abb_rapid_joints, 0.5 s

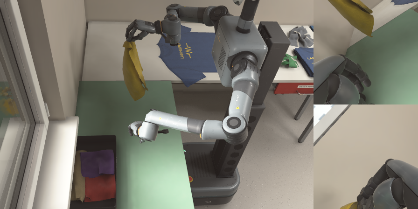R joints 55 52 -55 133 -3 -87 79, 574 -58 1277, 70 1 -71, 71 1 70, 0, tips 16 38 124, 23 47 124, 6 48 124, -13 47 121. L joints 32 77 -49 102 113 -46 -58, 526 271 936, 4 -8 -100, -33 94 -9, 33, tips 17 -22 124, 26 -71 124, 6 -72 124, -15 -72 121. Torso joints 756. Base. Camera 614 1204 2133, -11 -69 -72, -99 8 8
T_ROB_R: MoveAbsJ [54.9,52.4,-54.9,132.8,-3.2,-86.7,79.0], vmax, fine, tool0;
T_ROB_R: g_MoveTo 0.0;
T_ROB_R: Set_thumb [16.4,37.5,124.0];
T_ROB_R: Set_index [23.5,46.9,123.7];
T_ROB_R: Set_middle [5.6,48.4,124.3];
T_ROB_R: Set_ring [-12.6,47.4,120.9];
T_ROB_L: MoveAbsJ [32.2,76.9,-48.6,102.4,113.2,-45.5,-58.3], vmax, fine, tool0;
T_ROB_L: g_MoveTo 32.8;
T_ROB_L: Set_thumb [17.2,-22.1,123.6];
T_ROB_L: Set_index [25.8,-71.4,124.5];
T_ROB_L: Set_middle [5.6,-71.5,124.4];
T_ROB_L: Set_ring [-14.8,-71.6,120.8];
Set_torso [756.0];
Set_base [0.0,0.0,0.0];

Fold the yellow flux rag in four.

T_ROB_R: MoveAbsJ [54.9,52.3,-55.0,132.5,-3.1,-86.5,79.0], vmax, fine, tool0;
T_ROB_R: Set_thumb [21.3,70.4,108.5];
T_ROB_R: Set_index [21.6,29.3,115.2];
T_ROB_R: Set_middle [5.6,39.1,119.5];
T_ROB_R: Set_ring [-12.1,47.3,120.9];
T_ROB_L: MoveAbsJ [32.4,76.6,-48.7,102.0,113.2,-45.8,-58.4], vmax, fine, tool0;
T_ROB_L: g_MoveTo 32.6;
T_ROB_L: Set_thumb [17.2,-22.2,123.6];
T_ROB_L: Set_index [25.8,-71.2,124.5];
T_ROB_L: Set_middle [5.6,-71.9,124.3];
T_ROB_L: Set_ring [-15.1,-71.6,120.8];
Set_base [0.4,0.0,0.0];
